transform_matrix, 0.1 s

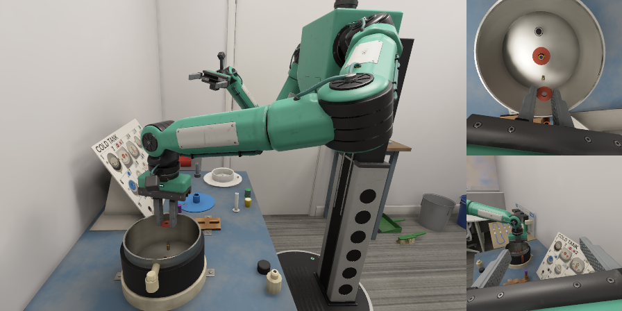R 537 -55 431, 44 89 -8, 88 -42 21, 110. L 595 419 120, 1 0 -100, 98 -21 1, 23. Base. Camera 466 941 471, -5 -95 -32, -100 4 4
right matrix: -0.150 0.884 0.443 0.537 0.165 -0.419 0.893 -0.055 0.975 0.207 -0.083 0.431; gripper: 0.110
left matrix: 0.210 0.978 0.014 0.595 0.978 -0.210 0.001 0.419 0.004 0.013 -1.000 0.120; gripper: 0.023
base: 0.000 0.000 0.000

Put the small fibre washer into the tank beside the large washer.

right matrix: -0.152 0.884 0.443 0.535 0.164 -0.419 0.893 -0.055 0.975 0.208 -0.081 0.432
left matrix: 0.209 0.978 0.000 0.594 0.978 -0.209 0.000 0.420 0.000 0.000 -1.000 0.108; gripper: 0.020
